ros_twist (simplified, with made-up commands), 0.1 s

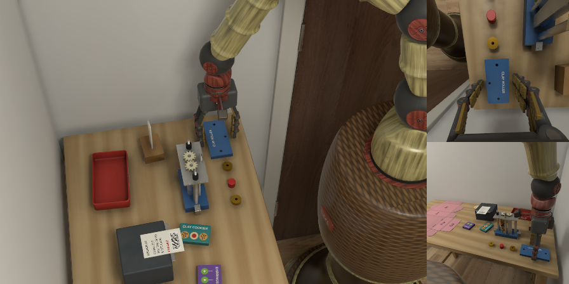R 380 -310 28, -1 1 -100, 99 -14 -1, 73. Camera 749 713 1359, -21 -59 -78, -95 32 0

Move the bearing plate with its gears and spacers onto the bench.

twist: {linear: {x: 0.066, y: 0.076, z: 0.177}, angular: {x: 0.00, y: 0.00, z: 0.00}}
gripper: {position: 0.073}
